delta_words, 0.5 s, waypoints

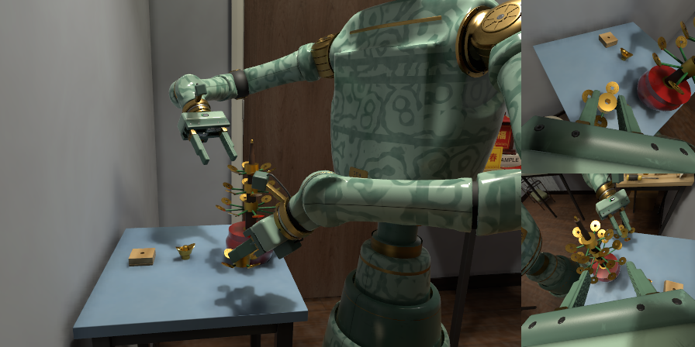R -92 160 840, 44 67 -59, -81 1 -59, 62. L -28 298 635, -64 64 43, 57 1 82, 30. Base. Camera 383, 0 23 97, 100 -2 0

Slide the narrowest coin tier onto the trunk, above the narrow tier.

R left 74 down 140 near 32 tipnear 1 cw 6 L right 7 up 160 away 40 cw 18 close 4 B500500500
